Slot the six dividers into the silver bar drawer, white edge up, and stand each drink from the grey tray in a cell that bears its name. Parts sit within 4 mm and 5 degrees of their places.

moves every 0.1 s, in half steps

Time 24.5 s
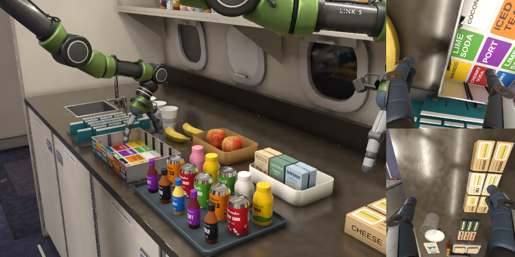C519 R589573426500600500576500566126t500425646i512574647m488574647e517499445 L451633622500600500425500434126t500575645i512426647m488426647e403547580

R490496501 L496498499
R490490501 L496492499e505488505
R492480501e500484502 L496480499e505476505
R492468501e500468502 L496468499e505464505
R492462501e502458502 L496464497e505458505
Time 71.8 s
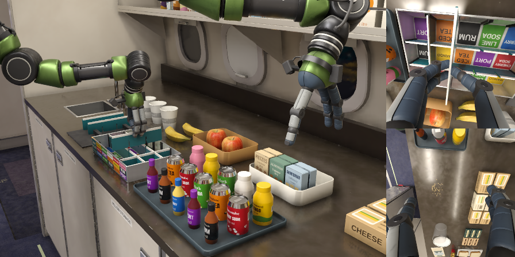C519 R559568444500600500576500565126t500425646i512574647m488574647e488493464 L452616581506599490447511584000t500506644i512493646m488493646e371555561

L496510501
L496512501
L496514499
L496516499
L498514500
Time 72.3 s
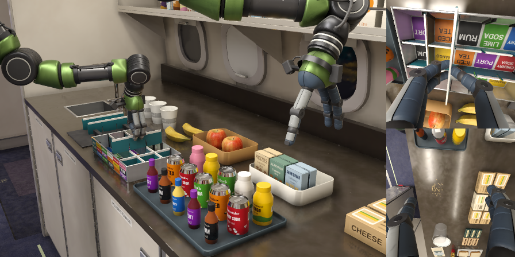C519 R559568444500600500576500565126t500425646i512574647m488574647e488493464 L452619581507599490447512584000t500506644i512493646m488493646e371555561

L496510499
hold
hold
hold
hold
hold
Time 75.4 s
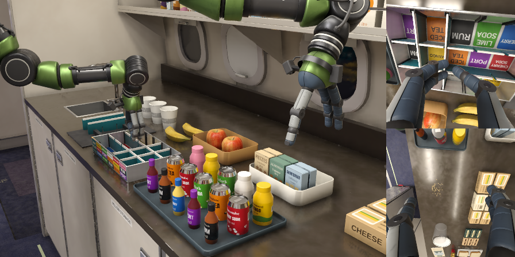C519 R559568444500600500576500565126t500425646i512574647m488574647e488493464 L448619587506599492447510584007t500512645i512488647m488488646e368557563

L431472618503500505500
L428486625504500503500
L426494627506500503500
L426496627506500503500
L426498625505500505500
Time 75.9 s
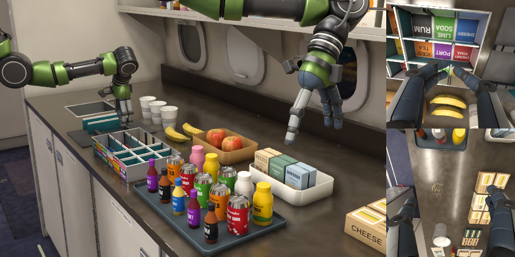C519 R559567444500600500576500565126t500425646i512574647m488574647e488493464 L435616612504600494447507584008t500513646i512488647m488488646e361560570

L428496625506500503500
L426498627506500503500
L426498627506500503500
L426498627506502503500
L428498625506502503500
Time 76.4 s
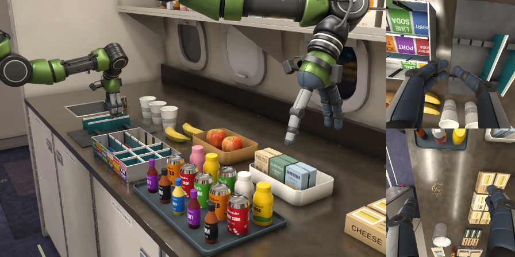C519 R559568444500600500576500565126t500425646i512574647m488574647e488493463 L421615637502600497447504585009t500513646i512487647m488488646e356560577

L431498620506500503500
L440498603506500503500
L448498584
L464498558
L477498537
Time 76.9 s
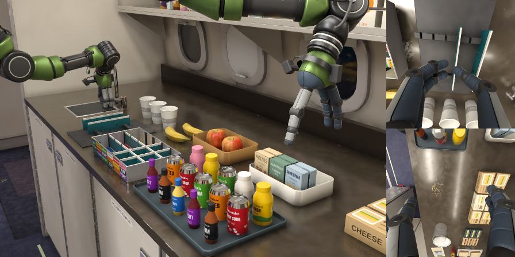C519 R559567444500600500576500565126t500425646i512574647m488574647e488493463 L410615658500600499447501585009t500513646i512487647m488488646e355558584

L487498520502500500500
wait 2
L496500499
L496500499
hold
L502502502
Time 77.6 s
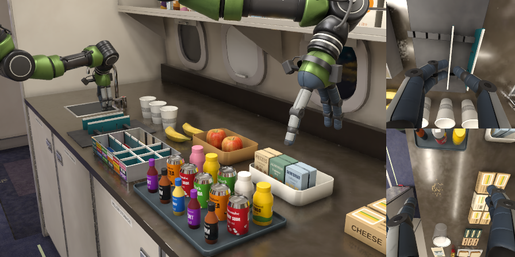C519 R559568444500600500576500565126t500425646i512574647m488574647e488493463 L409615660500600500447500585009t500513646i512487647m488488646e355558585

L509506507
L515522510
L515546510
L511562508
L505568505
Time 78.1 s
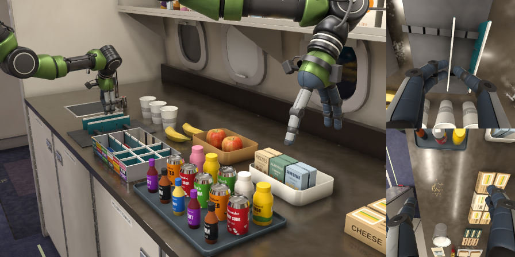C519 R559568444500600500576500565126t500425646i512574647m488574647e488493463 L411621662500600500447500585009t500513646i512487647m488488646e358556588

L500558502
L498542500
L496524499
L496512499
hold
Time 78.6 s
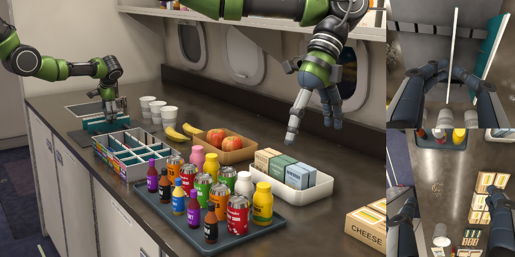C519 R559567444500600500576500565126t500425646i512574647m488574647e488493463 L412630662500600500447500585009t500513646i512487647m488488646e359555589

hold
hold
Lt500495500i500505500m500504500
Lm500505500
Lt500494500i500505500
Lt500495500i500506500m500505500
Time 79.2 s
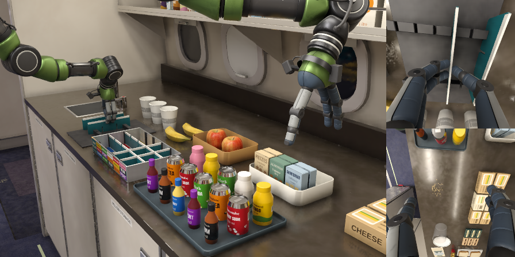C519 R559568444500600500576500565126t500425646i512574647m488574647e488493463 L412630662500600500447500585001t500509646i512491647m488491647e359555589

Lt500495497i500505498m500504498
Lt500484491i500513493m500512494
Lt500475483i500521488m500520489
Lt500472482i500523487m500522488
L496496499
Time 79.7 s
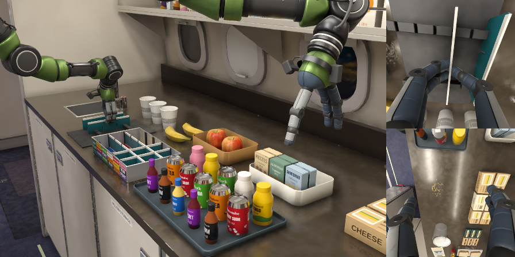C519 R559568444500600500576500565126t500425646i512574647m488574647e488493463 L412630662500600500447500585000t500506644i512493646m488493646e359555589

L496486499t500474484
L496472499
L496448499
L498428498
L504418486
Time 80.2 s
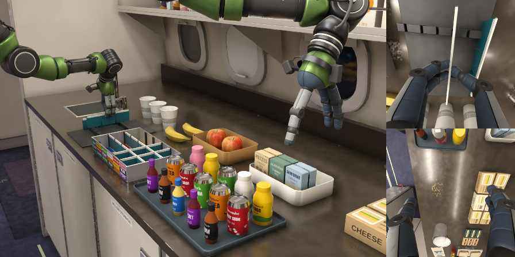C519 R559568444500600500576500565126t500425646i512574647m488574647e488493463 L412623662500600500447500585000t500506644i512493646m488493646e358556588

L512420469
L526436439498500498500
L538454412496500497500
L549474390494500497500
L553488380494500497500
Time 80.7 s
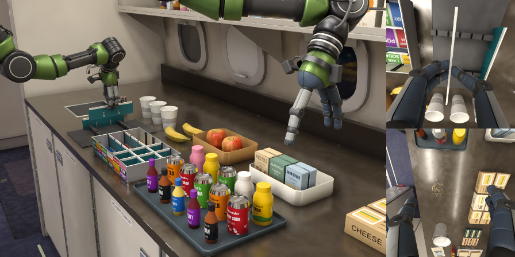C519 R559568444500600500576500565126t500425646i512574647m488574647e488493463 L419611647501600499447501585000t500506644i512493646m488493646e357558582

L555496376492500497500
L555498376
L555500376492500497500
L555500374
L555502374495500495500
